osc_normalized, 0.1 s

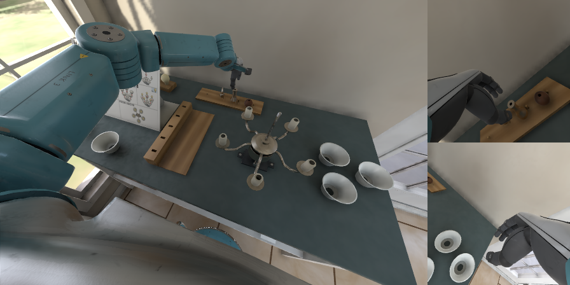R 538 -400 307, 0 0 -100, 100 0 0, 38, tips 15 20 124, 21 73 125, 4 73 125. L 746 136 137, 18 -4 -98, -98 1 -18, 44, tips 15 -17 124, 21 -76 125, 4 -77 125. Base. Head 20 56. Camera 171 25 506, 53 20 -83, 35 -94 0

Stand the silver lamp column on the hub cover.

[0.000, 0.000, 0.000, 0.000, 0.000, 0.000, 0.20, 0.000, 0.000, 0.000, 0.000, 0.000, 0.000, 0.000, 0.000, 0.000, 0.019, -0.004, -0.063, 0.005, -0.011, 0.002, 0.07, 0.000, 0.000, 0.000, 0.000, 0.000, 0.000, 0.000, 0.000, 0.000, 0.000, 0.000, 0.000, 0.000, 0.000]
